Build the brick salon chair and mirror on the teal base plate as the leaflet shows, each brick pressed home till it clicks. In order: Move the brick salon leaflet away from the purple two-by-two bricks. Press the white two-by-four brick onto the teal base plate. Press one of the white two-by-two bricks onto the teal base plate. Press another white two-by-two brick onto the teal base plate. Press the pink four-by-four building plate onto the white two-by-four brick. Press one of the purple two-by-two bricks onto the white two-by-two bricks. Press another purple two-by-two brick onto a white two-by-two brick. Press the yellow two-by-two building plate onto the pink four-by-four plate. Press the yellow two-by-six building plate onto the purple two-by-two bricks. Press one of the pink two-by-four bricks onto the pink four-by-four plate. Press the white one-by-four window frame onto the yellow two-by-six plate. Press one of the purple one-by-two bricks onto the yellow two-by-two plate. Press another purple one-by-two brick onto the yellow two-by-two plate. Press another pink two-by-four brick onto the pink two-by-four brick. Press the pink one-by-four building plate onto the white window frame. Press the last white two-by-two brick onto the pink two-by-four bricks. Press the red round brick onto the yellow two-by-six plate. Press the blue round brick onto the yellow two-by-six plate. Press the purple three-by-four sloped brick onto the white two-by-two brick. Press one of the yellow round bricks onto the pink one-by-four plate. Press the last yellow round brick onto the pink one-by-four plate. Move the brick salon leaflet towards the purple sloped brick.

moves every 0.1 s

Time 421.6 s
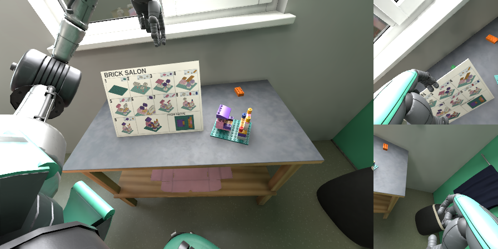C546 R603544252501600500552500585028t516517607i516576608m507543574r490540566l478540559e596515148 L475538377499597474501474403060t515491624i524416625m506416625r490460566l478461560e423535322 E532536

hold
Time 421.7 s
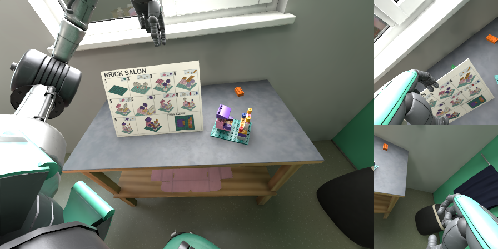C546 R603544252501600500552500585028t516517607i516576608m507543574r490540566l478540559e596515148 L475538377499597474501474403060t515491624i524416625m506416625r490460566l478461560e423535322 E532536

done
